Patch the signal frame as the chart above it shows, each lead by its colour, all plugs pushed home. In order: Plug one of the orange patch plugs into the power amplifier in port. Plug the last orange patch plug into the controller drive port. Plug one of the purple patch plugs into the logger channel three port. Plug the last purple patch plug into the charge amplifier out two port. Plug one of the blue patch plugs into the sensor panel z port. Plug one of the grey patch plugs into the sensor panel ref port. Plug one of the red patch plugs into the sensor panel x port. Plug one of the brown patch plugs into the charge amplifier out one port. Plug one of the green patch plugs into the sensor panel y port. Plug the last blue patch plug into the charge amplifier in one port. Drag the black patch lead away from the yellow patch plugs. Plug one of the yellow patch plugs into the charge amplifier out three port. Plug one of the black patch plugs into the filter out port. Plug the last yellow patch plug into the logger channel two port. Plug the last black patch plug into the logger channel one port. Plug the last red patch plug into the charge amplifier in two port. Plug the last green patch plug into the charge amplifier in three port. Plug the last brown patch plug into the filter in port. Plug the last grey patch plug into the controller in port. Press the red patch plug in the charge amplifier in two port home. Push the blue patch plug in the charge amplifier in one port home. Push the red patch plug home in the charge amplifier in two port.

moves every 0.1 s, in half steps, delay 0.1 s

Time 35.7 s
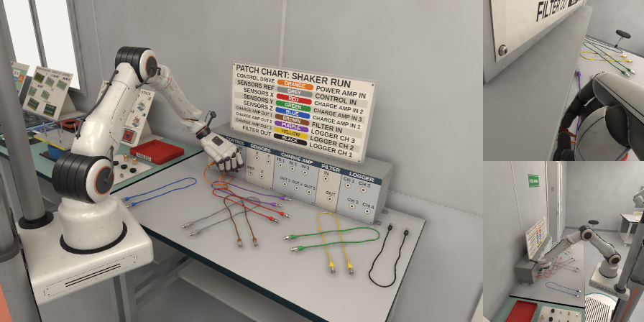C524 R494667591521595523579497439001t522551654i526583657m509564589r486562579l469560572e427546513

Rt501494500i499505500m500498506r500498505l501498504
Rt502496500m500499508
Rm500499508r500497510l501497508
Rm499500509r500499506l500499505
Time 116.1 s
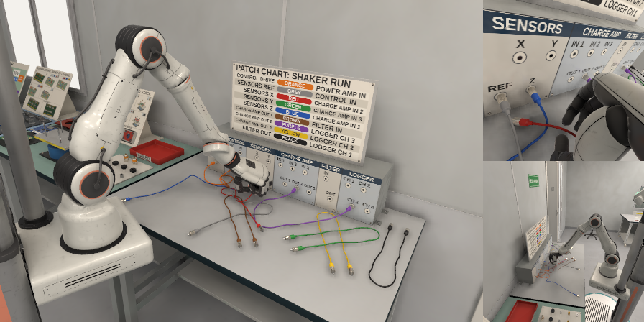C524 R516671553501596528600497507006t524547654i525588657m509562605r486557594l469556585e439529483

Rt500503500i500495500
Rt500502501i500495500
Rt500502501
Rt500503500i500495500
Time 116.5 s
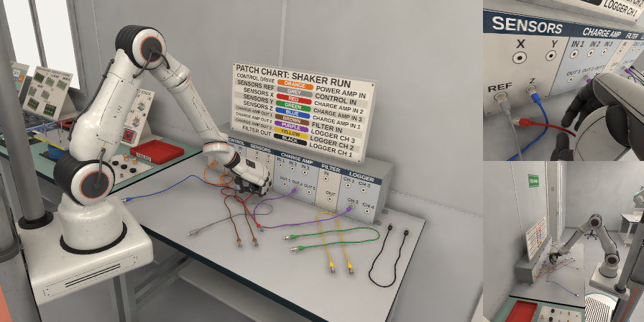C524 R516671553501596528600497507000t524551655i525582657m509562605r486557594l469556585e439529483

Rt500504500i501495500
Rt500504500i501495500
Rt500504500i501495499
Rt500504500i500495499
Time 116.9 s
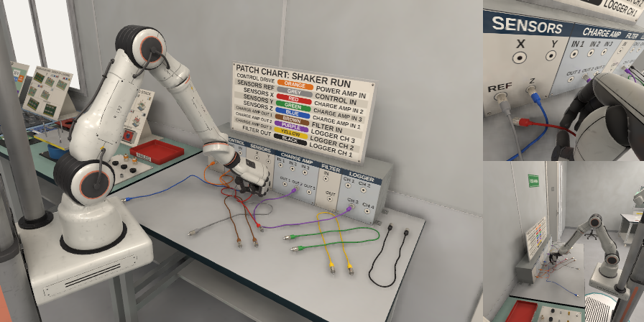C524 R516671553501596528600497507000t524555655i526577658m509562605r486557594l469556585e439529483

Rt500505499i500494498
Rt500503498i500496498
R498492495500502500500t501509495i502490495m500500497r500500497l501500497
R498486490500504500500t502514492i503485491m500500495r500500496l501501496
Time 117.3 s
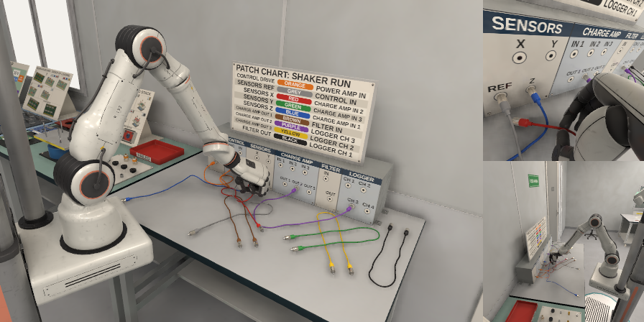C524 R516671553501596528600497507000t524556656i526577658m509562605r486557594l469556585e439529483

R497480487500506500500t502516491i503484490r500500496
R496476485500506500500m500500495r500500496l501501496
R495470479500510500500m500500496r500500496
R495466473500518500500m500500496r500501496l501501497
